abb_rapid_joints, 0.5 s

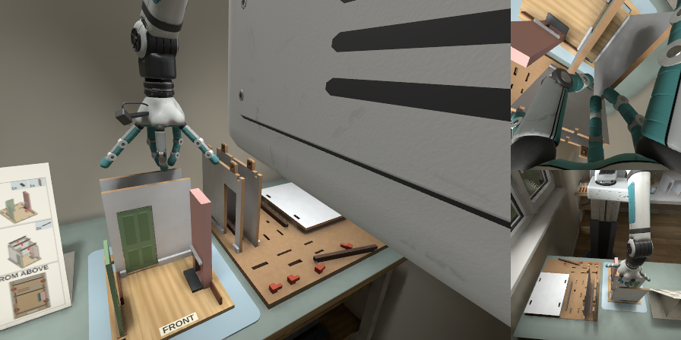R joints -17 55 84 1 41 30, 642 179 260, 0 1 -100, 97 -23 -1, 22, tips 0 -19 147, 113 -37 129, 11 16 147, -12 16 147, -113 -37 129. Torso joints 934. Base. Camera 58 258 469, 82 -45 -36, -46 -89 5
MoveAbsJ [-16.8,54.8,84.1,0.7,41.1,29.7], vmax, fine, tool0;
g_MoveTo 22.5;
Set_thumb [0.0,-19.2,146.7];
Set_index [112.5,-36.9,129.3];
Set_middle [11.1,15.6,146.8];
Set_ring [-11.5,15.6,146.6];
Set_little [-112.5,-36.6,129.3];
Set_torso [933.6];
Set_base [0.0,0.0,0.0];

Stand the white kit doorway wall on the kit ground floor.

MoveAbsJ [-7.3,49.6,91.2,0.4,38.9,65.7], vmax, fine, tool0;
g_MoveTo 23.0;
Set_thumb [0.0,-19.3,147.0];
Set_index [112.3,-36.4,130.0];
Set_middle [11.3,15.0,146.2];
Set_ring [-11.7,15.9,146.8];
Set_little [-112.8,-36.1,129.8];
